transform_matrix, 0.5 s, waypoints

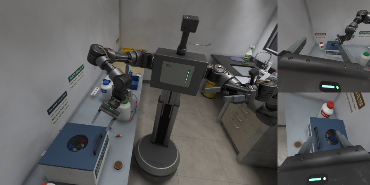R 609 -345 342, 71 -27 -65, 17 -83 53, 77. L 547 158 643, 41 -91 -7, -87 -37 -32, 110. Base. Camera 1085 -26 940, -81 -20 -56, -29 96 7
right matrix: 0.685 0.166 0.709 0.609 0.481 -0.834 -0.270 -0.345 0.547 0.526 -0.651 0.342; gripper: 0.077
left matrix: -0.268 -0.870 0.414 0.547 -0.194 -0.372 -0.908 0.158 0.944 -0.324 -0.069 0.643; gripper: 0.110
base: 0.000 0.000 0.000

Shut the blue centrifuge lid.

done
